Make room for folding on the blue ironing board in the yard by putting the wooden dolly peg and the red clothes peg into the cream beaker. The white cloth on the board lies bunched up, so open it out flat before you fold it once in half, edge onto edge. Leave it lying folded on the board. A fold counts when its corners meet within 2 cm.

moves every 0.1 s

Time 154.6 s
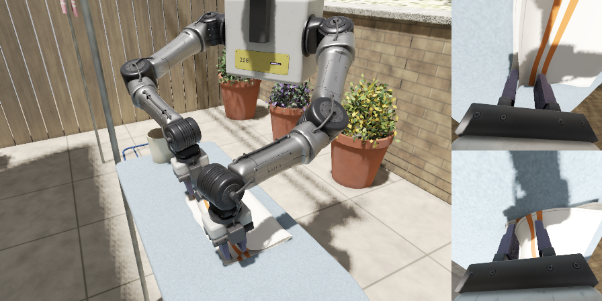C529 R474639444512599506589486544030e426574509 L500639385512599506588486545030e556584436

hold
hold
R497499499 L498498499
R494496497 L494496497
R490489495500500501500 L490489495500500501500
R489481495499500502500 L489481495499500502500
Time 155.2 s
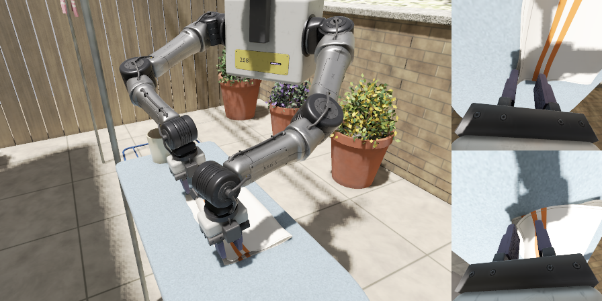C529 R471636443511599506589487544030e426573509 L497636384511599506589487545030e552582436

R494471496498500503500 L494471497498500503500
R501464500498500504500e494476498 L502464501498500504500
R513461506498500504500e496474496 L515461506499500504500
R522460510499500503500e498476496 L526461511499500503500e547498487
R528461513499500503500e502479494 L532461515499500503500
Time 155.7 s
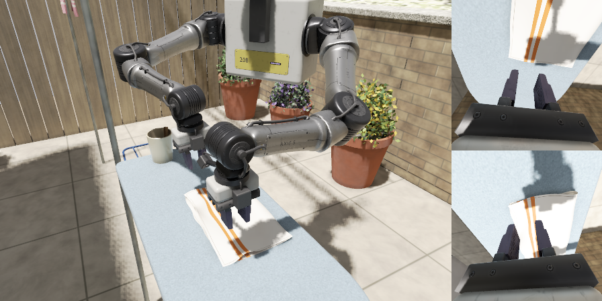C529 R476616445505600502589494545030e423562507 L503616387505600502589495545030e566580431

R530461514499500503500e504477493 L534460516499500503500e550492490
R528462514499500503500 L533462516499500503500e549482490
R526464512499500503500 L531465515499500503500e546473490
R521473509 L524474511e535474493
R513484506500500501500 L515484507e519485497
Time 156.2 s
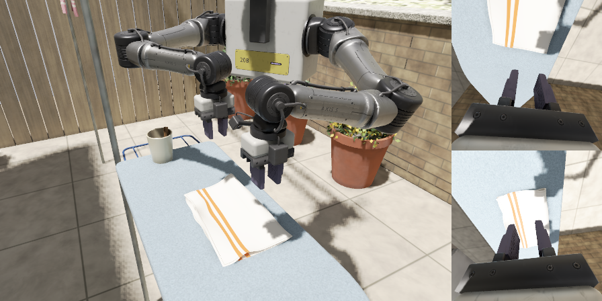C529 R490598452500600500589500545030e426550504 L519598394501600499589500545030e590570427

R506492504 L506492504e509495500
Le503498500
R500500500
hold
L500499500
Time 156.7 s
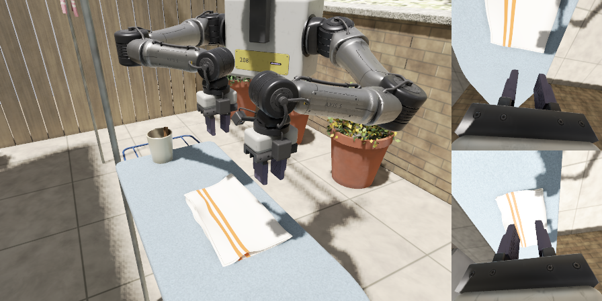C529 R491597452500600500589500545030e427549503 L520597395501600500589499545030e593568427

hold
hold
L500499500
hold
hold
hold
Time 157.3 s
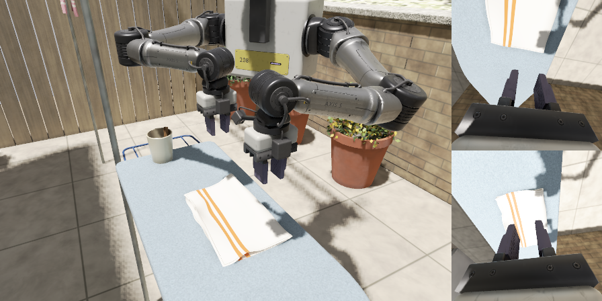C529 R491597452500600500589500545030e427549503 L520597395501600500589499545030e593568427

hold
hold
hold
hold
hold
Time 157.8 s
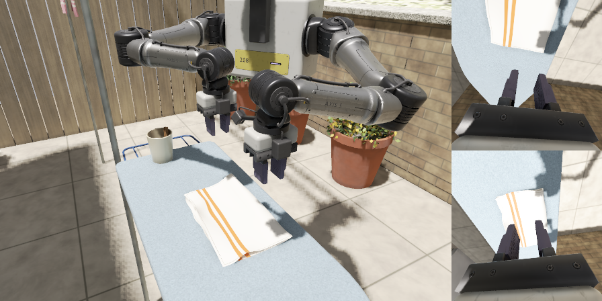C529 R491597452500600500589500545030e427549503 L520597395501600500589499545030e592568426

done
